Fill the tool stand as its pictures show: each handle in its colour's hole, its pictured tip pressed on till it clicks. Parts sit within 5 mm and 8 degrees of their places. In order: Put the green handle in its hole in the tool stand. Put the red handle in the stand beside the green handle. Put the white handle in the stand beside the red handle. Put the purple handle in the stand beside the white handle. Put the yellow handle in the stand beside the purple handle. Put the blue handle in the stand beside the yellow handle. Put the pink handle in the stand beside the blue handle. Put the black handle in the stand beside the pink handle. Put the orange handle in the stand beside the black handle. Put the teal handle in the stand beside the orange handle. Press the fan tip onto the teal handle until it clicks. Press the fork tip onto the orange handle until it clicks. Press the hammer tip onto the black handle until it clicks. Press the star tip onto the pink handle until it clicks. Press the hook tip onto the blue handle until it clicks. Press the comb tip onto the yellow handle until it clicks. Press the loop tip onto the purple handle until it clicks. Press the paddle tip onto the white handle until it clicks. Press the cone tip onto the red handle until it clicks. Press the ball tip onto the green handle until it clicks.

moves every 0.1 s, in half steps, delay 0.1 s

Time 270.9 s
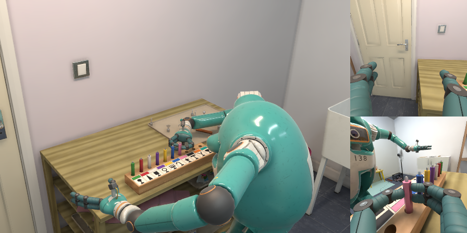C527 R510726610478505403402502522009t500485629i512511630m488512630e596709674 L433695492429506570570507571126t500575645i512426647m488426647e525647418

hold
Rt500514490i500490495m500489495
hold
Rt500507496i500495498m500494498
Rt500500501i500499500m500499500
Rt500498500i500501500m500501500
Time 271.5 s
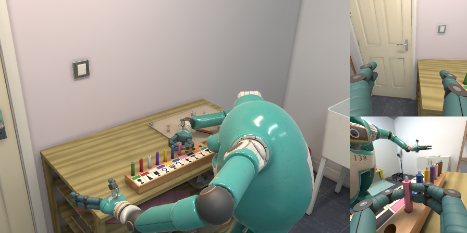C527 R510726610478506403402502522011t500484630i512512630m488512631e596709674 L433695492429506570570507571126t500575645i512426647m488426647e525647418

Rt500498499i500503499m500503499
Rt500497498i500504499m500504499
Rt500494499i500508500m500508499
Rt500495500m500506500
Rt500498501
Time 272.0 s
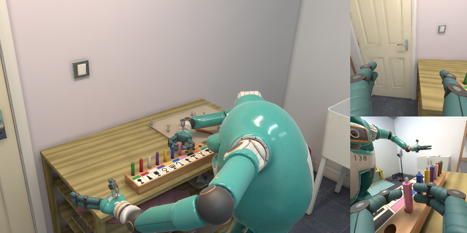C527 R510726610478506403402502522024t500478629i512519630m488519630e596709674 L433695492429506570570507571126t500575645i512426647m488426647e525647418

Rm500502501
hold
hold
hold
R502488508
